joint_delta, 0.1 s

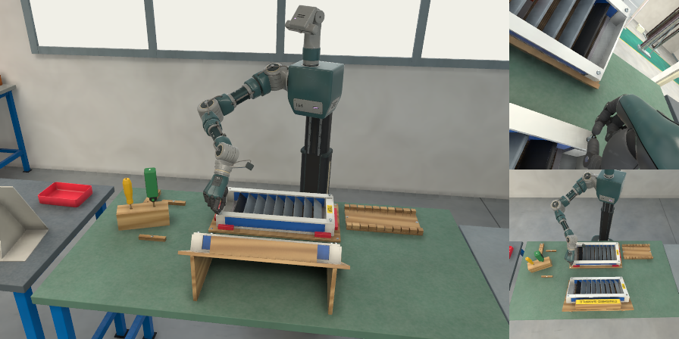R joints 65 35 -83 83 41 -55 53, 652 -93 71, 0 0 -100, 99 12 0, 0, tips 18 36 106, 19 58 107, 7 45 64, -10 43 57, -22 41 52. Torso joints 798. Base. Camera 1824 705 926, -79 -44 -43, -49 87 0

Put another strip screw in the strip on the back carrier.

R498499500498498502500500t500503499i500497499m500500501r500499500l500500500 B500500500
